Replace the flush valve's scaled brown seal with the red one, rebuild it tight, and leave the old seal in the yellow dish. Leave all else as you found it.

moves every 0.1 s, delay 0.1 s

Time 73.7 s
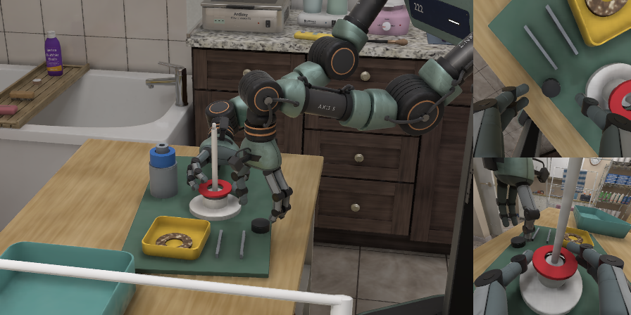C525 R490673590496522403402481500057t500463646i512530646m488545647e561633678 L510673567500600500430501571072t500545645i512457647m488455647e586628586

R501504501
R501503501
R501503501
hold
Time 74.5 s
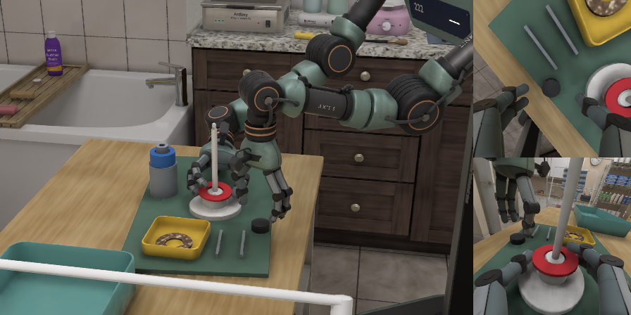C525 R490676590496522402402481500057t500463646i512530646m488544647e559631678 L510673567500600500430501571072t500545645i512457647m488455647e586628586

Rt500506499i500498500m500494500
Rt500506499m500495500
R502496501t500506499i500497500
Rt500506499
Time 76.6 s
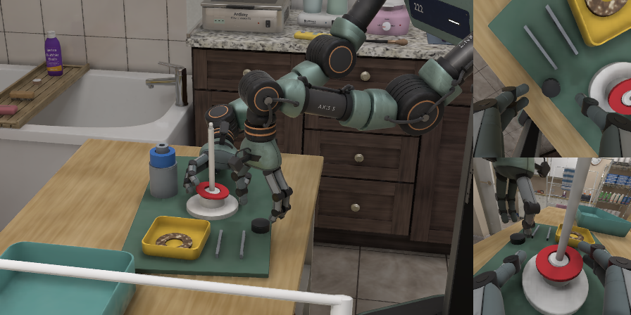C525 R489675590495522403402481500083t500451646i512548646m488555646e559631678 L510673567500600500430501571072t500545645i512457647m488455647e586628586

hold
hold
hold
R501498507m500498500
R501497519m500497501
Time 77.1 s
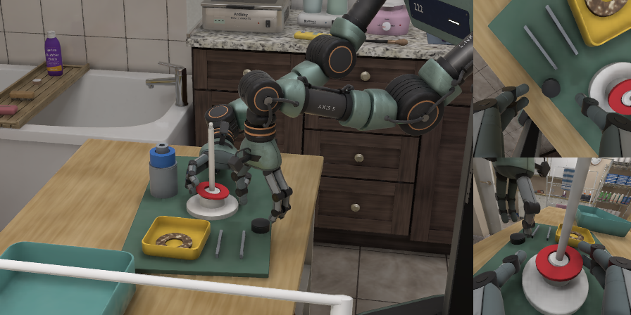C525 R489675590495522403402481500081t500451646i512548646m488550646e559631678 L510673567500600500430501571072t500545645i512457647m488455647e586628586

R501497533501501499500
R500495544502503498500
R493494549505507497500m500500499
R483491547507512495500m500501500
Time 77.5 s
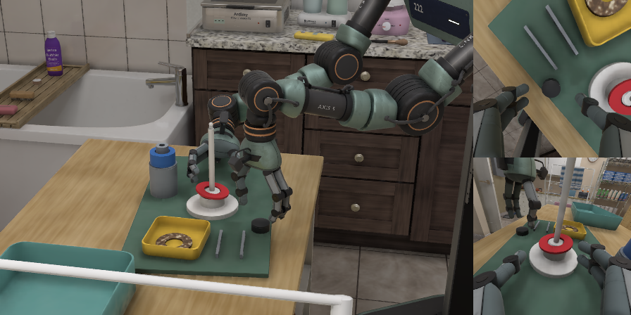C525 R489675605493525403402483503079t500451646i512548646m488547647e565638686 L510673567500600500430501571072t500545645i512457647m488455647e586628586

R472489541509515493500
R464487534510515493500m500501500
R462486524509514494500
R464486514508512495500
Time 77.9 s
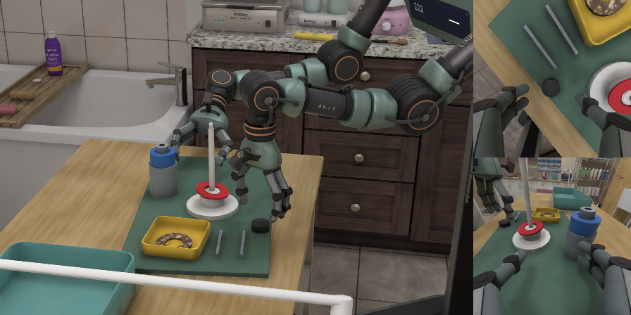C525 R476670622477539411403491521080t500451646i512548646m488548647e567641696 L510673567500600500430501571072t500545645i512457647m488455647e586628586

R474489506506509496500
R485492502503505498500
R493496501502503499500
R497497500
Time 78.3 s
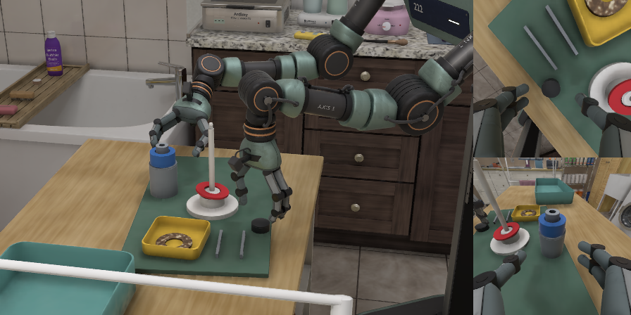C525 R466667625469546417405494531080t500451646i512548646m488548647e561637696 L510673567500600500430501571072t500545645i512457647m488455647e586628586

R499497499500501500500
hold
hold
hold
hold
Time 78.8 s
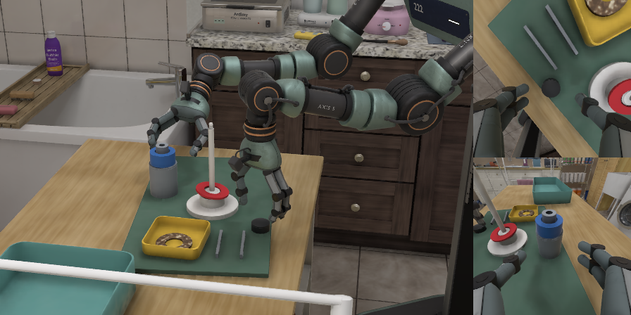C525 R465667625468546417406494533080t500451646i512548646m488548647e560637695 L510673567500600500430501571072t500545645i512457647m488455647e586628586

hold
R501500500
hold
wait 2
R500501486
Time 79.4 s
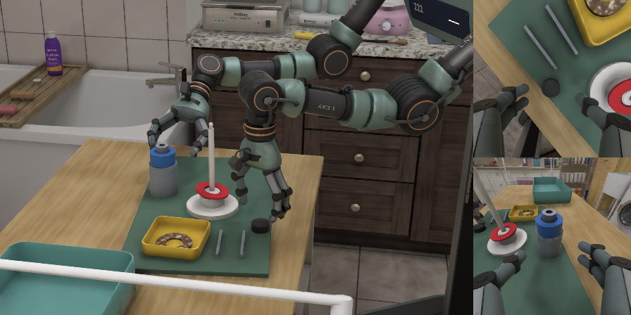C525 R465667625468546417406494533080t500451646i512548646m488548647e560637695 L510673567500600500430501571072t500545645i512457647m488455647e586628586

R497502472
R495503467
R493502471501500500500
R495501480
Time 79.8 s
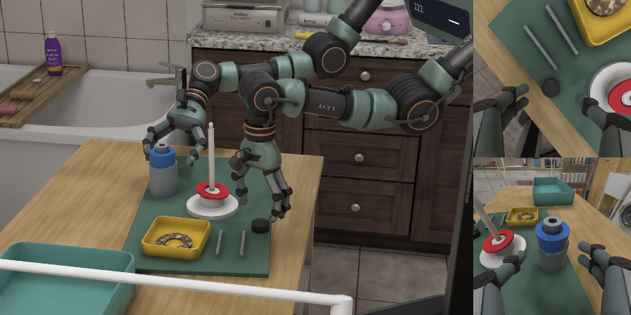C525 R463669614469546417406494533080t500451646i512548646m488548647e557634689 L510673567500600500430501571072t500545645i512457647m488455647e586628586

R497499486
R499500494
R501499497
R501499499
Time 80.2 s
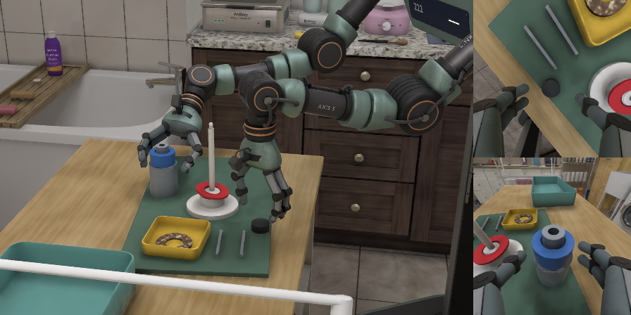C525 R461669609469547418406494533080t500451646i512548646m488548647e554630684 L510673567500600500430501571072t500545645i512457647m488455647e586628586

hold
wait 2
Rt500508500i500491500m500492500
Rt500512500i500488500m500488500
Ri500488500m500488500
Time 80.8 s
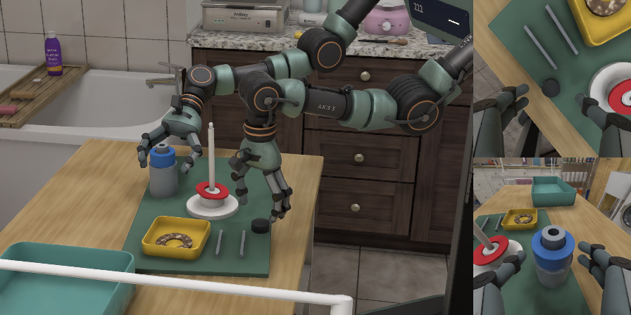C525 R461669609469547417406494533078t500452646i512547647m488547647e554629684 L510673567500600500430501571072t500545645i512457647m488455647e586628586

Rt500509500i500488500m500488500
Rt500502500i500498500m500498500
Rt500512498i500491499m500491499
Rt500526493i500483496m500482496
